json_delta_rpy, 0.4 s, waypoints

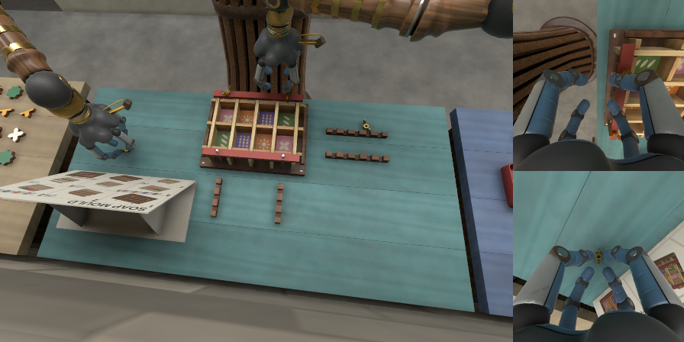R 499 -414 869, 0 0 -100, 99 -17 0, 32, tips 0 -26 179, 26 0 179, 0 26 179, -26 0 179. L 255 79 932, 0 0 -100, 70 71 0, 60, tips 0 40 179, 40 0 179, 0 -39 179, -40 0 178. Base. Camera 804 115 1604, -32 -9 -94, -11 99 -6

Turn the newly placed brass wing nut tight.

{"right": {"position": {"x": 0.3, "y": 1.0, "z": 0.2}, "index": {"index_x": -0.1, "index_y": 0.0, "index_z": 0.9}, "middle": {"middle_x": 0.0, "middle_y": 0.1, "middle_z": 0.0}, "ring": {"ring_x": -0.1, "ring_y": 0.0, "ring_z": 0.0}}, "left": {"position": {"x": 39.8, "y": 23.5, "z": -0.6}, "rotation": {"roll": 0.0, "pitch": 0.0, "yaw": 17.1}, "grip": 0.30, "thumb": {"thumb_x": 0.0, "thumb_y": -0.7, "thumb_z": -0.3}, "index": {"index_x": -0.3, "index_y": 0.0, "index_z": -0.1}, "middle": {"middle_x": 0.0, "middle_y": -0.1, "middle_z": 0.0}, "ring": {"ring_x": -0.1, "ring_y": 0.0, "ring_z": -0.1}}, "base": {"forward": -0.1, "left": 0.0, "turn_left": 0.0}}
